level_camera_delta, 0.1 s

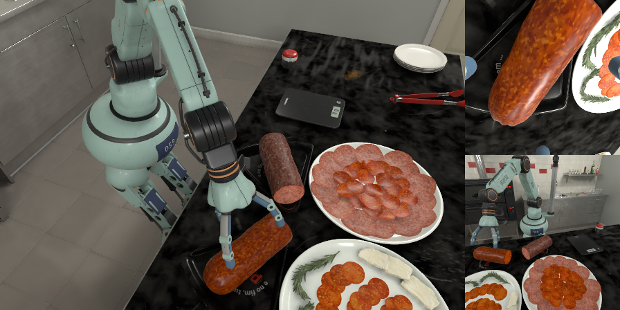R 16 608 365, 24 93 -27, 61 -36 -71, 142, tips 0 -79 146, 68 40 146, -68 40 147. Camera 733, -1 72 70, 100 1 0

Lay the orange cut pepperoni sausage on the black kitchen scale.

R500500500499500500501t500500500i500500500m499501500
